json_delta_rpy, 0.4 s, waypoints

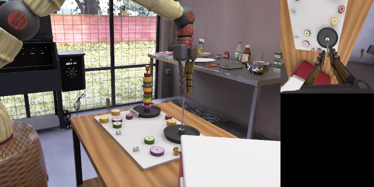R 749 -130 232, 1 -12 -99, 99 13 0, 15. Camera 117 -834 487, 49 82 -29, 86 -51 1

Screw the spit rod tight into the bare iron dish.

{"arm": {"position": {"x": 5.6, "y": 2.1, "z": 0.2}, "rotation": {"roll": -0.1, "pitch": -0.3, "yaw": 52.7}}}
